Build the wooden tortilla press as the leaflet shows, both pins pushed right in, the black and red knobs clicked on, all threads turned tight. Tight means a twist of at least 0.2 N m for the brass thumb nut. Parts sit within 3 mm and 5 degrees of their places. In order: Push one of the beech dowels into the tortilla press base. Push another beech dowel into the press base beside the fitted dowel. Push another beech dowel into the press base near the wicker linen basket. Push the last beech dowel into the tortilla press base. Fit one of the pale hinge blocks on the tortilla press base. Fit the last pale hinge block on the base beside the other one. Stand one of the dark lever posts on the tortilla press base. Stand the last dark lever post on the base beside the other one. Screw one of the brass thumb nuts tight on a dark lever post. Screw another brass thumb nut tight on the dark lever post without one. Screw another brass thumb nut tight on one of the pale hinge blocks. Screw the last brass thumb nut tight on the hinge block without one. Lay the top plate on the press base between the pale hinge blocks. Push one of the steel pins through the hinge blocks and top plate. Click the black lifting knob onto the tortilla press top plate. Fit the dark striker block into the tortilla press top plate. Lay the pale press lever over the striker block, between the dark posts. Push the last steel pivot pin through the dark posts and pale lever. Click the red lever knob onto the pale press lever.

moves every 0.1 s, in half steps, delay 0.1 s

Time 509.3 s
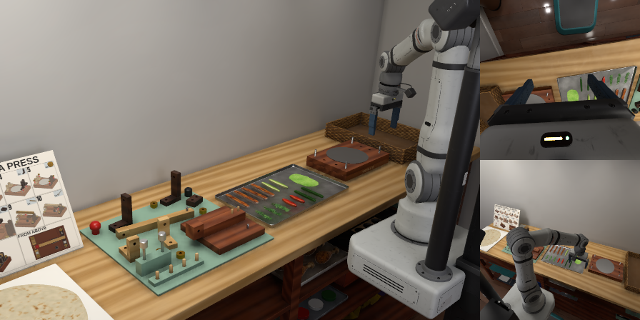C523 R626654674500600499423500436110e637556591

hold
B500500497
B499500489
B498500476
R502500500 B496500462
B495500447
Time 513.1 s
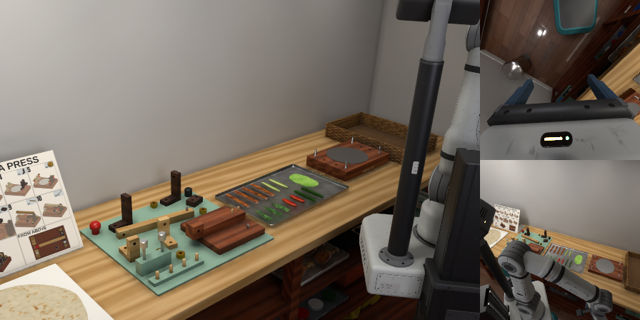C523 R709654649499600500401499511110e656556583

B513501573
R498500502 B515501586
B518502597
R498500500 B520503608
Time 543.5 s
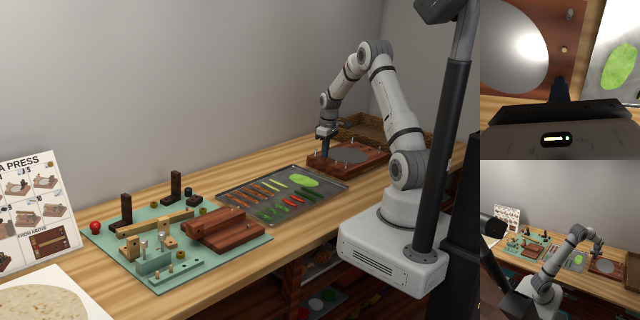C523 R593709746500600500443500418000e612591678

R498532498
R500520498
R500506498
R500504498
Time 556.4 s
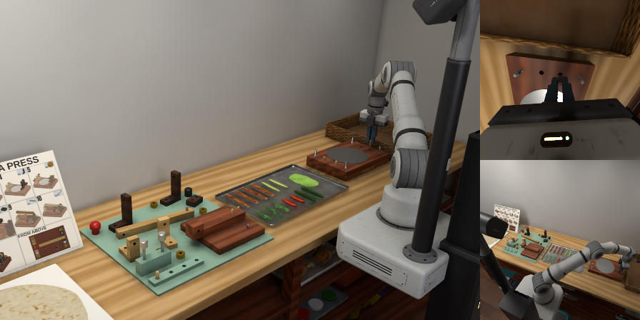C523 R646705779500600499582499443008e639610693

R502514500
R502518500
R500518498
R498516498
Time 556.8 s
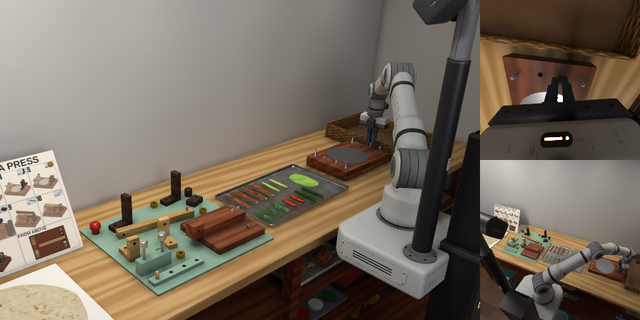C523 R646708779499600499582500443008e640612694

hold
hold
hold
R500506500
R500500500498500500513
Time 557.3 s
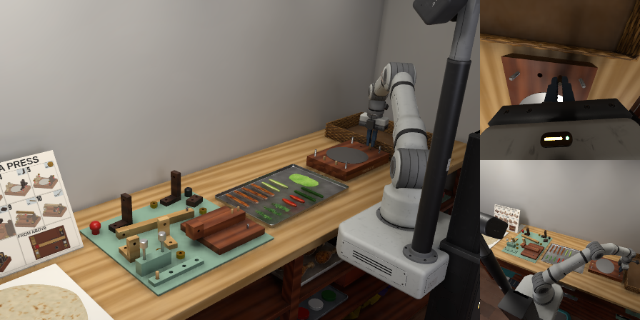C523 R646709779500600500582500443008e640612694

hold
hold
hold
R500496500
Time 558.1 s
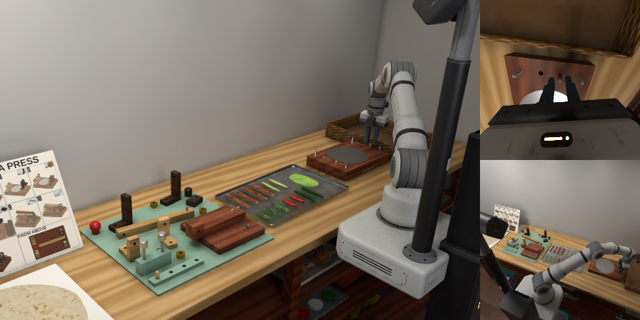C523 R646705778500600499582500443021e640611694

R500494502
hold
hold
R500500498500500500479
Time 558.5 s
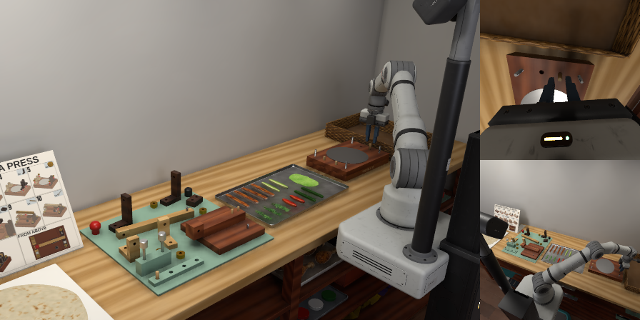C523 R646704779500600499582500443021e640610693

hold
R500500500
hold
hold
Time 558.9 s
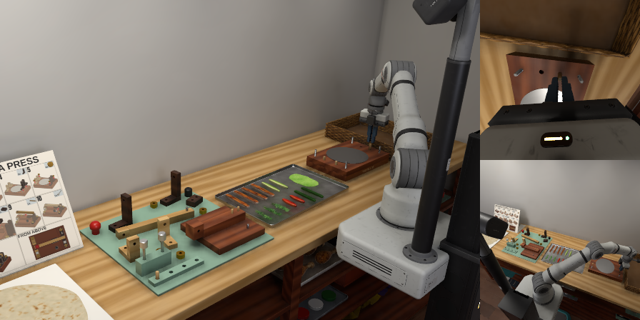C523 R646704778500600499582500443003e640610693

hold
R500502500
R500512500
R500522500
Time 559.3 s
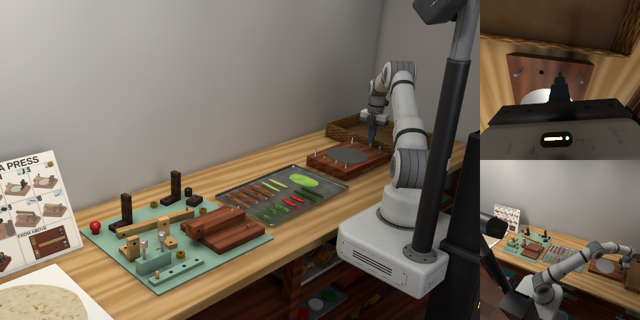C523 R646705779500600499582500443000e640610693

R500528500
R500540498
R500548500
R500548500
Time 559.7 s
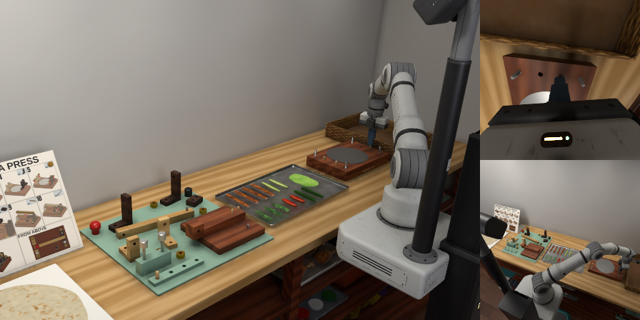C523 R646708779500600500582500443000e640612694

R500538500
R500532500
R500520498
R500506498
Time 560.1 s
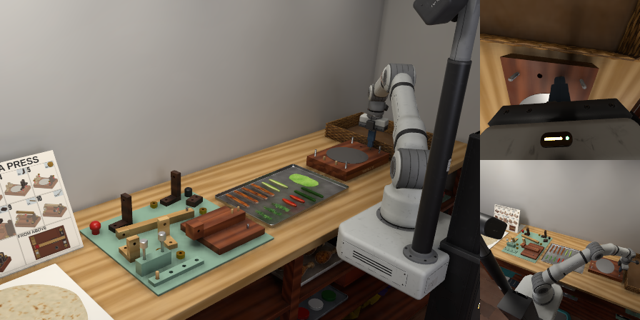C523 R646710779500600500582500443000e640613695

R500502498
hold
hold
R498492498
R494478492500500500530
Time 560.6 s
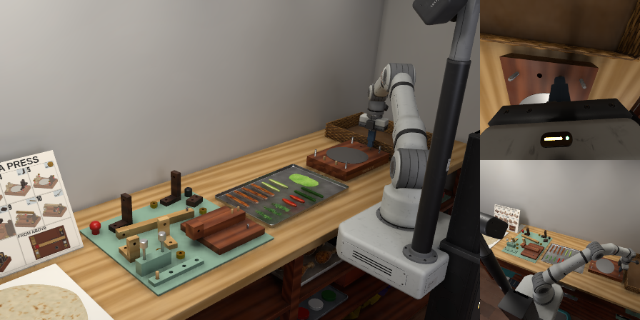C523 R646709778500600499582500443000e640613694

R477468473500498500500
R459466450500496500500
R438472427500496500500
R425482410500494500500
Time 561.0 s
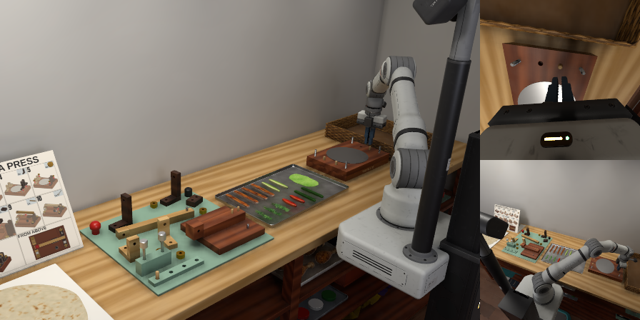C523 R641704773500600499583500444011e637604690

R419486404500494500500
R419486404500494500500
R419486404500494502500
R419488404498494502500
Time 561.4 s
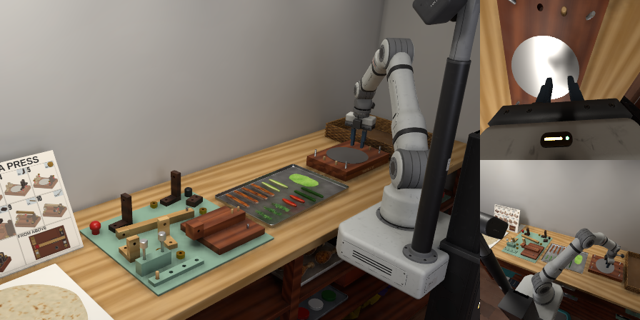C523 R624700753500600500585500447030e628587677

R419488404498494500500
R419488404500492500500
R419486404500492500500
R419486404498494500500
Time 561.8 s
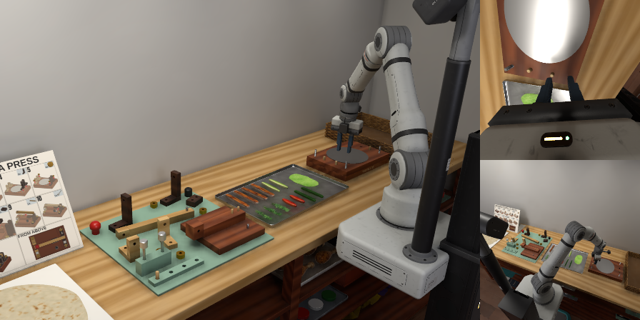C523 R607698732500600500588500452030e620576664

R419486404498494500500
R419486404500494502500
R419486404500494502500
R419488404498494500500
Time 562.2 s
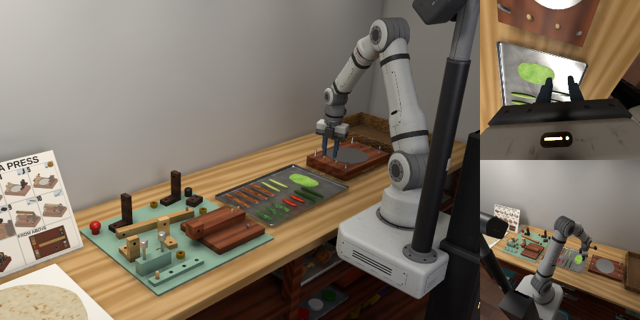C523 R590695710500600500590500456030e614569650

R419488404498494500500
R417486404498494502500
R417486404498494502500
R417488406500494500500
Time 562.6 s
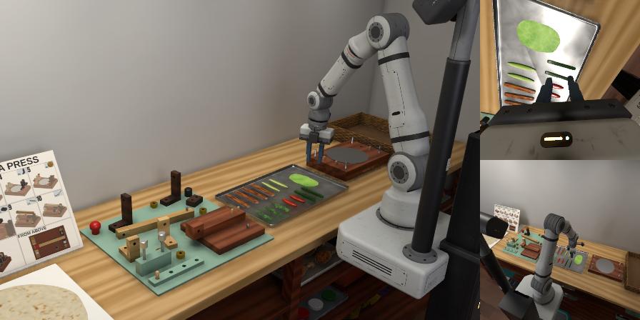C523 R572692689500600500592500460030e609565638

R417488406500494500500
R417488404498494500500
R417494404498494502500
R417502404498492502500
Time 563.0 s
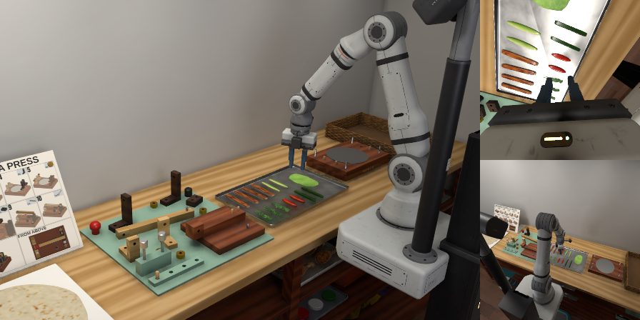C523 R555690668501600500593500464030e604563628

R417510404498492500500
R417514404498494500500
R415516404498494500500
R415516402500494502500
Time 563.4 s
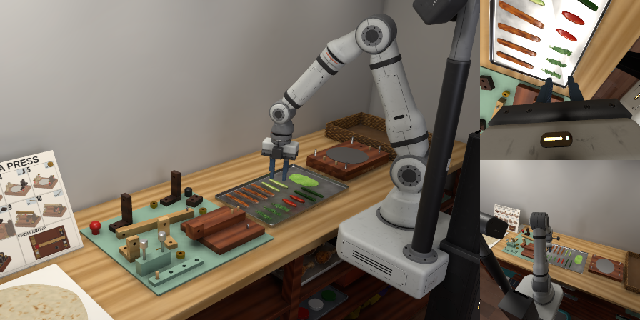C523 R538691648501600500595499469030e595564621

R417518402500494502500
R417516404498494500500
R415516404498494500500
R415516404498494502500
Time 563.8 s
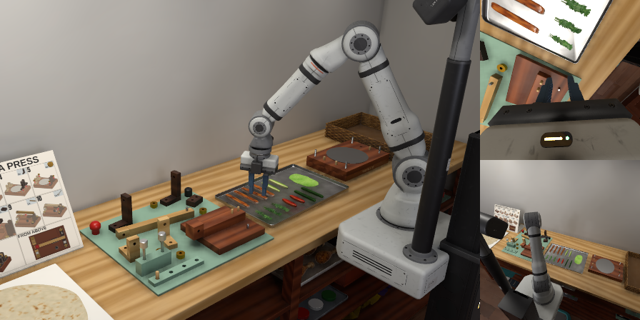C523 R520695627501600500596499474030e583569614

R417518404500494502500
R415516404500494500500
R415516402498494500500
R417518402498494500500
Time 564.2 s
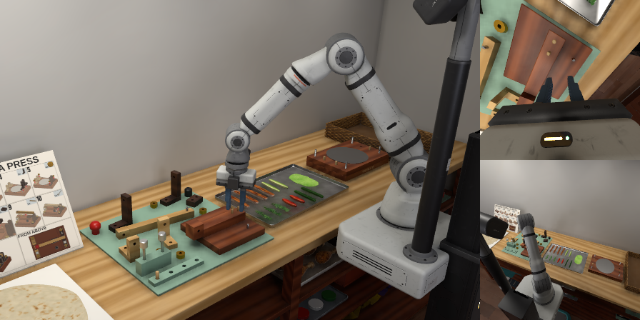C523 R503698606501600501598499478030e571577605

R419516404500494502500
R419516404500492502500
R419516404498492500500
R419518404498494500500
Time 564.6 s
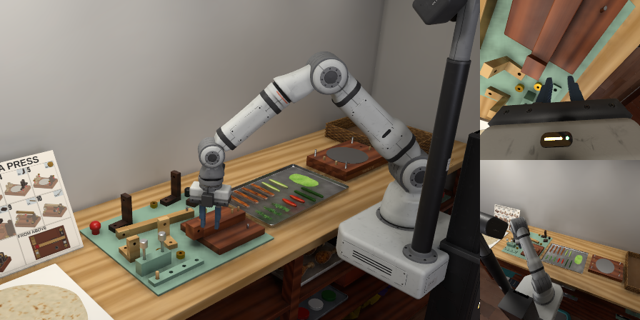C523 R485702585501600501599500483030e559588594

R419518406500494500500
R419516406500494502500
R421516406498494502500
R425516412498494502500
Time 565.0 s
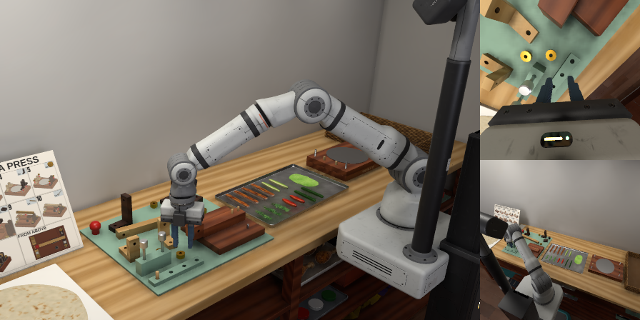C523 R468705564501600501599499488030e548605584

R442516433
R462514456500498500500
R481510479
R492506494
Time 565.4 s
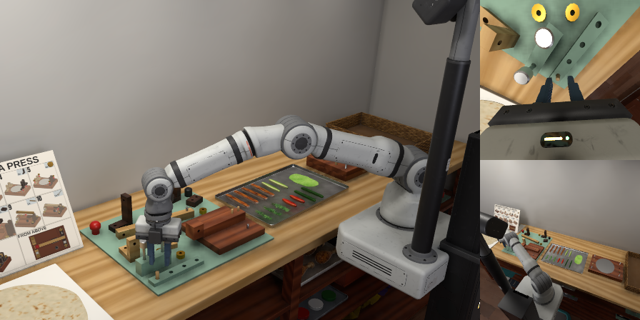C523 R455709549501600501600499491030e540627576

R498502500
hold
hold
hold
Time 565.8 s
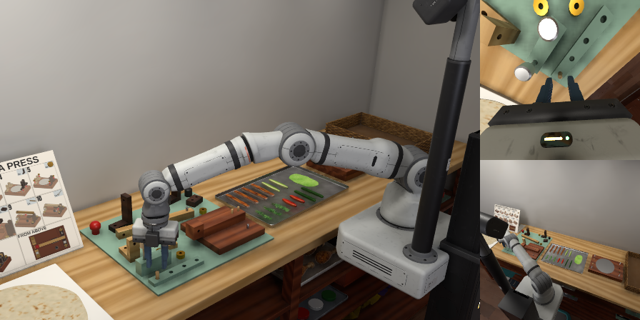C523 R454710548501600501600499491030e540629575

R500512500
R500526500
R500534500
R502530502
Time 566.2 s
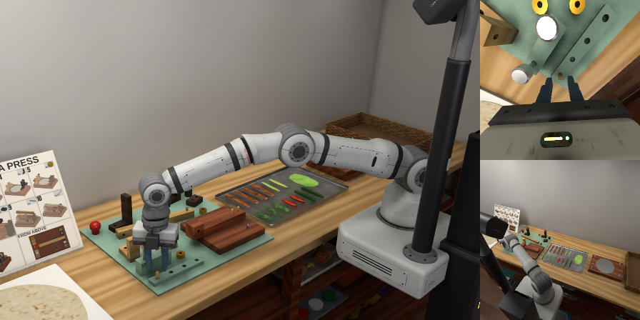C523 R454713548501600501600499491030e539630575

R502516502
R500504500
hold
R500500500500498502470
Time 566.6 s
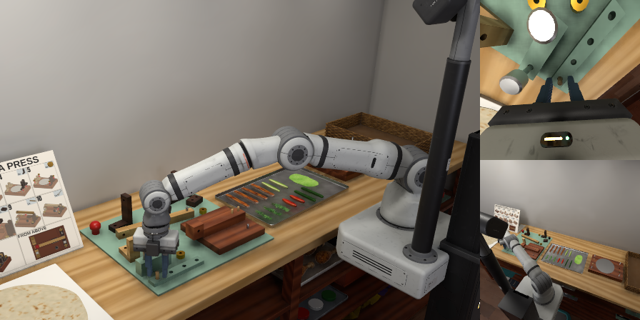C523 R454717548501600501600499491030e539632575

hold
R500498500500500500500
hold
R500500500
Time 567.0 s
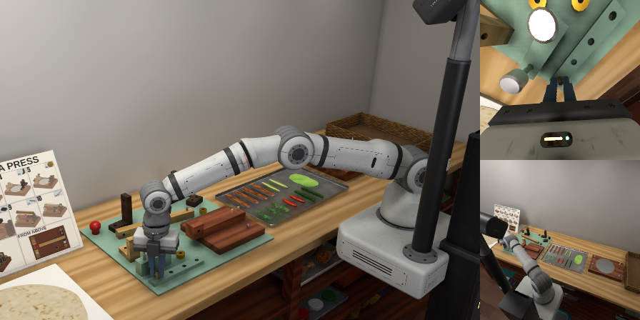C523 R454717548500600500600500492010e539632575

hold
hold
hold
R500478500
R502454502
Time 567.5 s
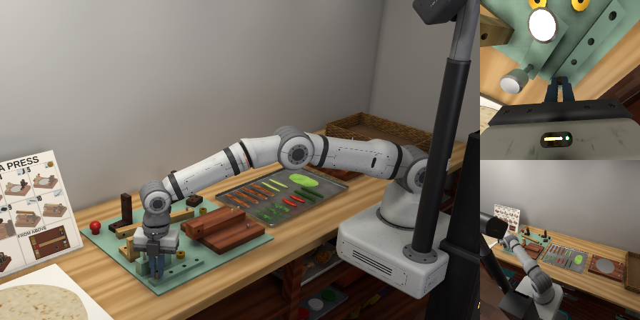C523 R454716548500600501600500492009e539632575

R513434515
R526430533500502500500
R545446560500504500500
R562472581500506498500
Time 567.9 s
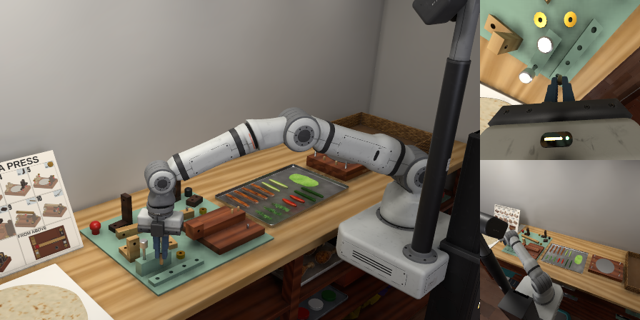C523 R458703553500600500600500491009e542620577

R573486594500506498500
R577490598500506500500
R579492600500506500500
R579492600502506498500
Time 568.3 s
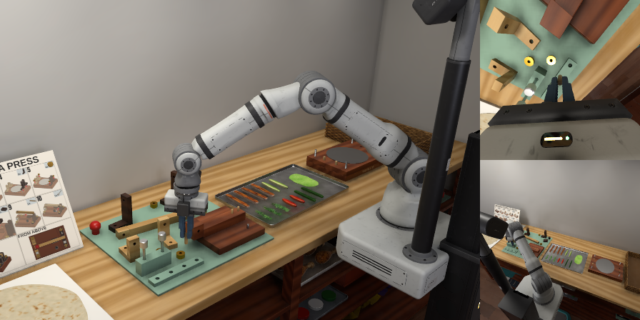C523 R474700573499600500599500486009e552598588

R577492600502506498500
R577492600500506498500
R577492600500506500500
R577494600502506500500
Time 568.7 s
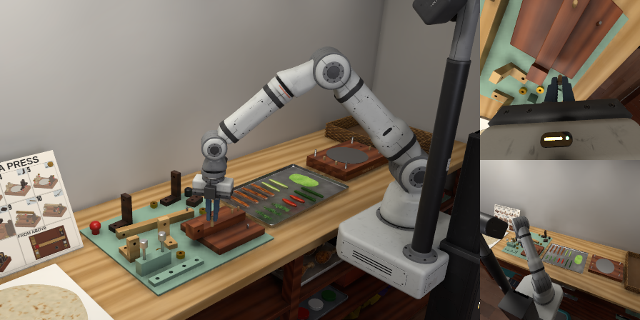C523 R491698595500600500598500482009e563584599

R577494598502506498500
R577492598500506498500
R577492600500506500500
R577492600502508500500
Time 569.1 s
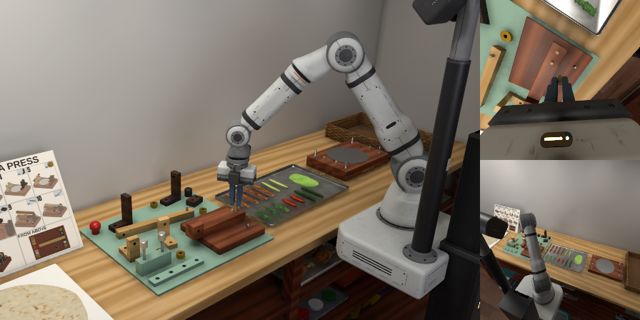C523 R507697617500600500597500477009e574575609

R577492600502508498500
R577492600500506498500
R575492600500506500500
R577492600502506500500
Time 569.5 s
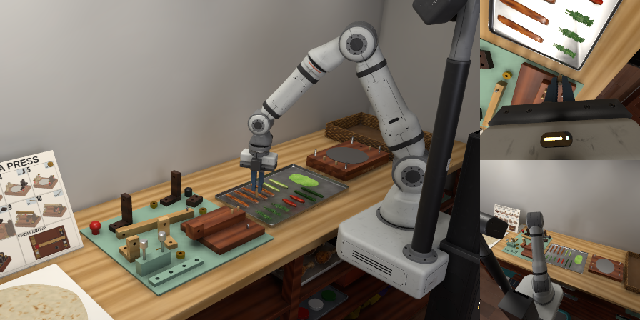C523 R524695639500600499596500472009e584569618

R577492600502506498500
R575492600502506498500
R575494602502506500500
R577496602502506500500
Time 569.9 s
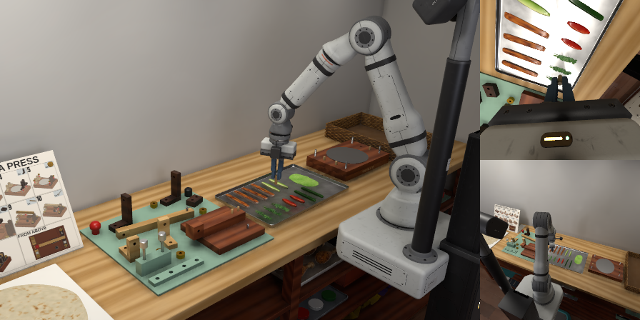C523 R541693660500600500595500467009e594566626

R577500602500506498500
R577502602500506498500
R577504602502506498500
R577504602502506500500
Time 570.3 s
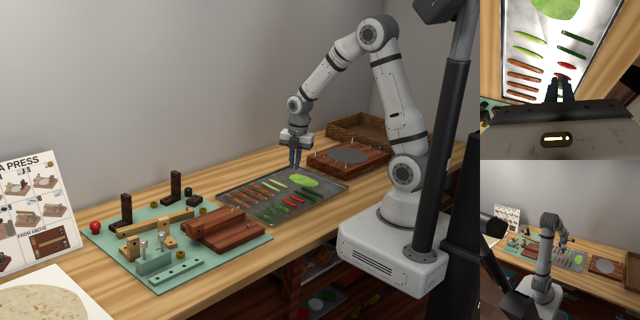C523 R558693682500600499593500463009e601566635

R575504602502506500500
R575506602500506498500
R577506602500506498500
R578504604502508498500
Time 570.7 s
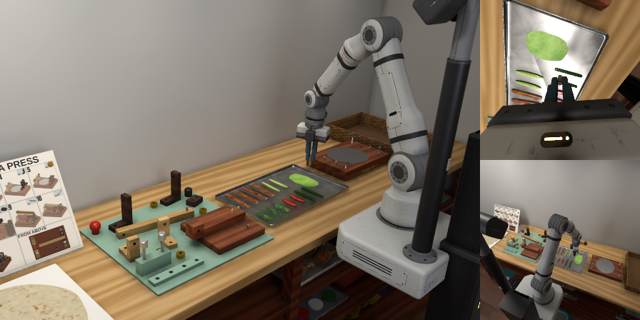C523 R574695703500600499591500459009e607569646

R577504602502506498500
R577504602502506500500
R577506602500506500500
R577506602500506500500
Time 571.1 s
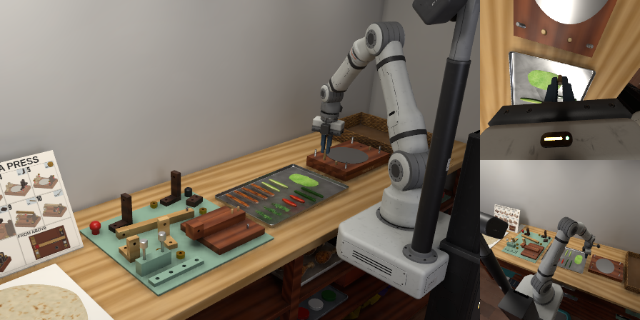C523 R591695725499600499589500454009e613574658

R575506602502506498500
R577504602502506498500
R577504600500506500500
R577504600500508500500
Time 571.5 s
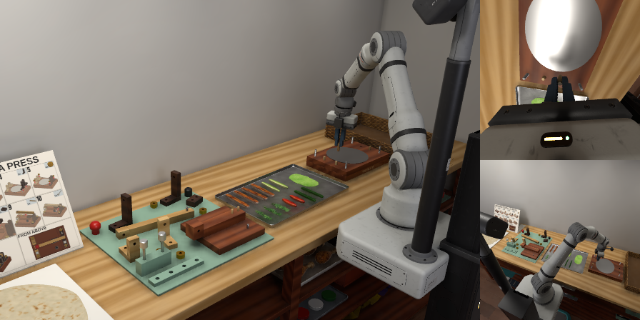C523 R608697747500600499587500450009e620582671

R577506600502508500500
R577506598502506500500
R577504598502506500500
R575506598500506498500
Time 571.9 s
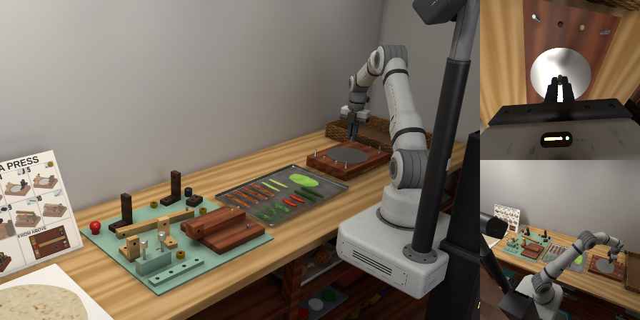C523 R625698769499600499584500446009e628596684

R565514585500504498500
R550522568502504500500
R530526538
R513526515
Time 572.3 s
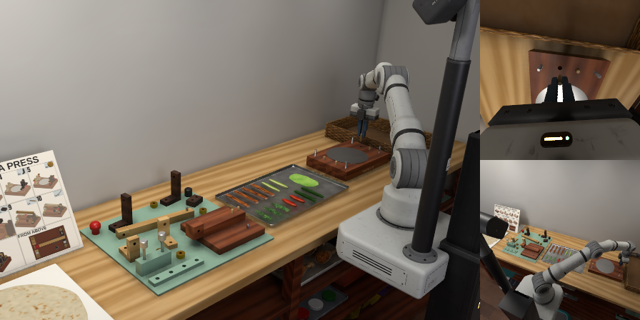C523 R638701786499600499582500443009e635615696

R502518506
R500510502
hold
hold
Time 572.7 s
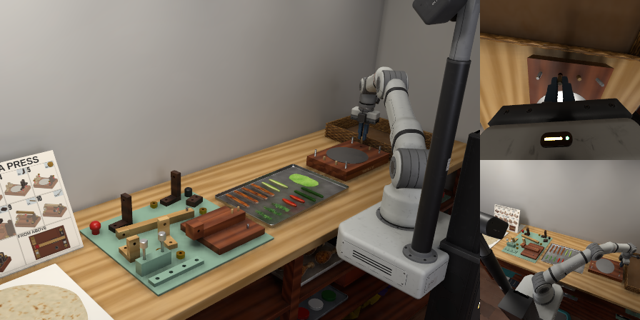C523 R638705787500600500582500443009e636620698

R498500498
hold
hold
R500502500
R500508500498500500500
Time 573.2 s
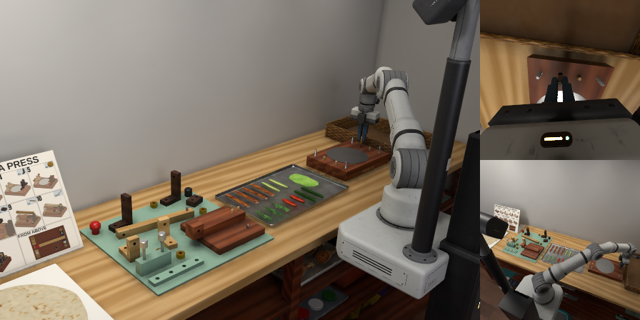C523 R638705787500600500582500443009e636620698

R500514500
R500518498
R500518498
R500516500
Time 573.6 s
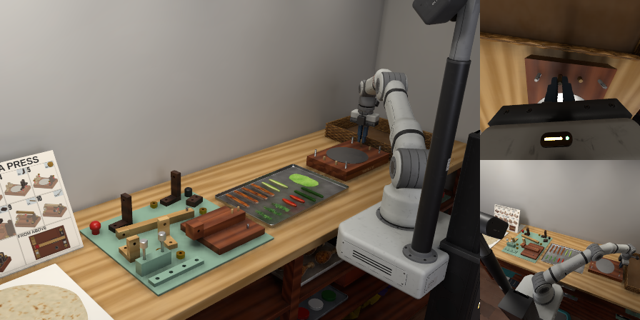C523 R638708787500600499582500443009e636622698

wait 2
R500512500
hold
R500510500
R500506500
R500500500498500500512
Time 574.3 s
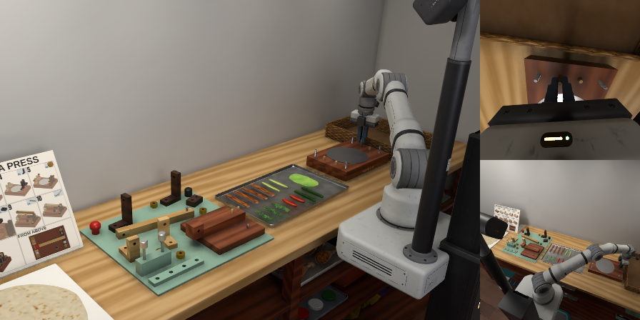C523 R638708787500600499582500443009e636622699

hold
hold
hold
R500496500
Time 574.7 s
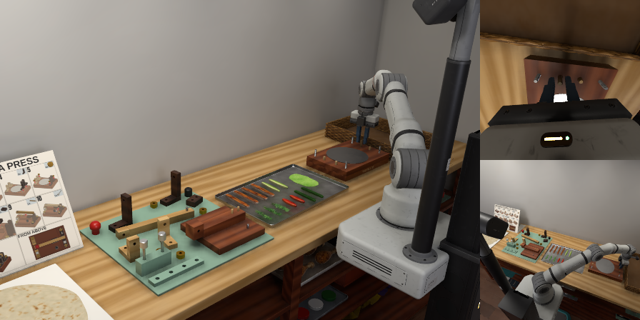C523 R638709787500600498582499443021e636623699

R500486500
R500474500
R500478500
R500488500
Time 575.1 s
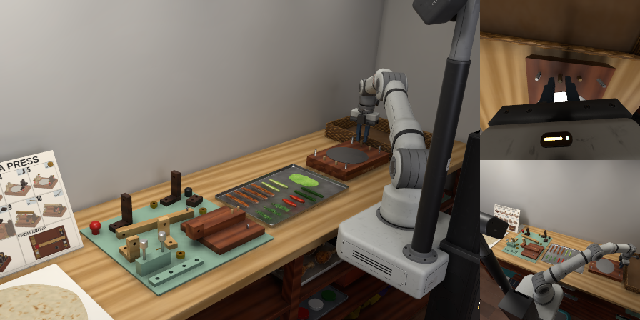C523 R638706787499600498582499443021e636621698

hold
hold
R500500498500500500479
hold
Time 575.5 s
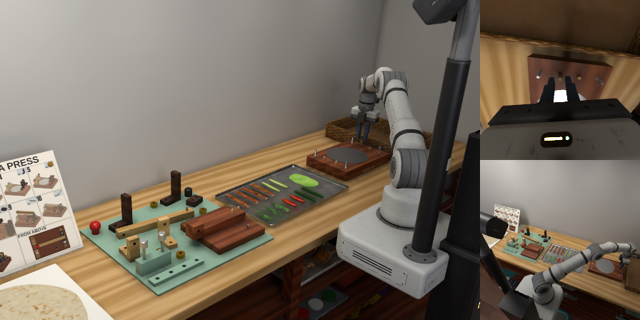C523 R638704787499600498582499443021e636621698

R500500500
hold
hold
hold
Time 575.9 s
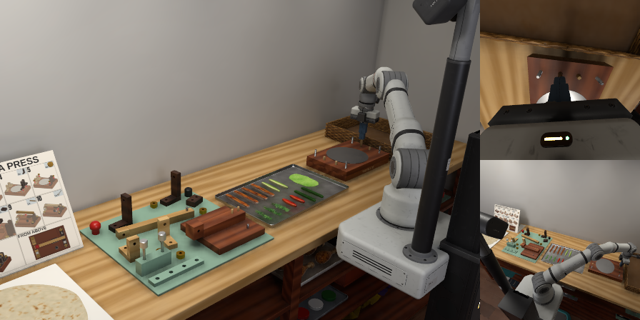C523 R638704787500600498582499443000e636621698

R502502500
R502512500
R500522500
R500530500
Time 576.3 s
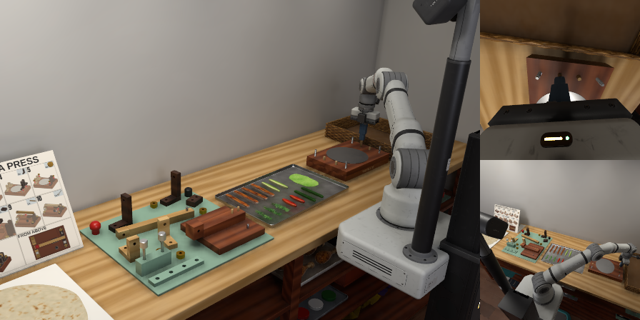C523 R638706787500600498582499443000e636621698

R500540500
R500550500
R498554498
R498544498
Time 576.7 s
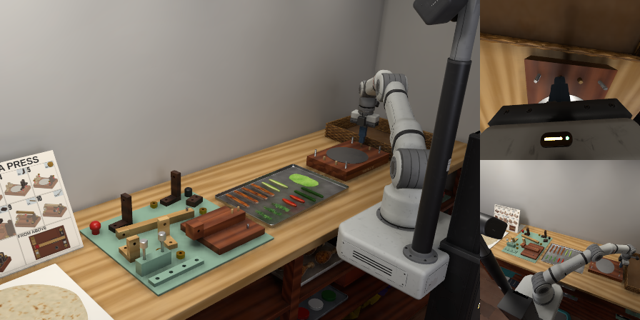C523 R638709787500600499582500443000e636623699

hold
R498520498
R498506498
R498504498
